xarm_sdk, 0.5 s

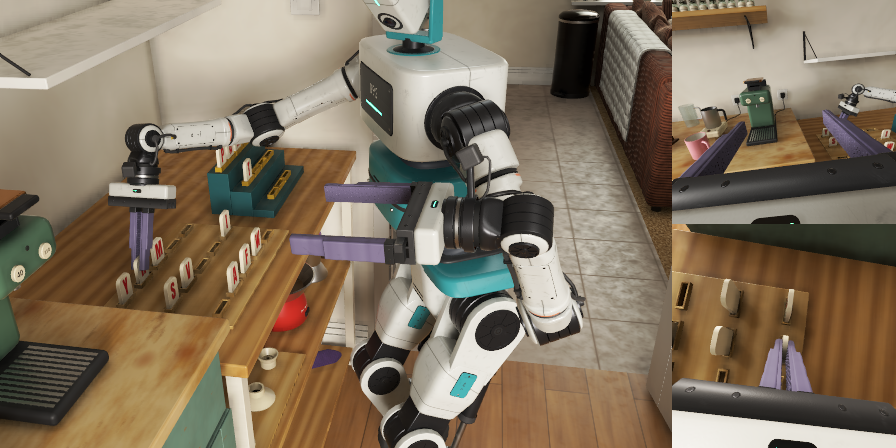R 633 -74 51, 18 36 -92, 90 -44 0, 7. L 363 452 366, 85 -52 -7, -52 -85 5, 128. Base. Camera 529 1238 760, -21 -87 -45, -97 25 -3
right.set_servo_cartesian([633.2, -74.1, 51.5, -179.8, -23.7, 63.7])
right.set_gripper_position(46)
left.set_servo_cartesian([363.2, 452.3, 365.8, 143.3, -85.0, 5.3])
left.set_gripper_position(850)
base.move(0.0, 0.0, 0.0)

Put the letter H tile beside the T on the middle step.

right.set_servo_cartesian([629.1, -79.3, 91.0, -179.9, -23.7, 63.7])
right.set_gripper_position(0)
left.set_servo_cartesian([363.2, 452.3, 365.7, 143.2, -85.0, 5.4])
